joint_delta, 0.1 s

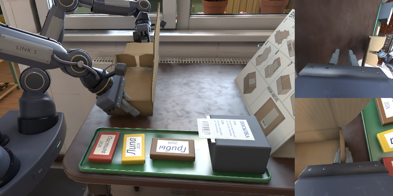R joints -45 19 -19 108 -28 24 51, 504 -21 28, 59 27 -76, 1 -94 -33, 9. L joints 26 22 1 70 24 90 -23, 490 332 69, 15 -67 -73, 2 -74 68, 30. Torso joints 209. Base. Camera 630 -631 410, -12 87 -48, 99 13 -3

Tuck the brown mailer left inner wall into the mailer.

R461517475487462533529491 L504502505521520489493501 B500500500
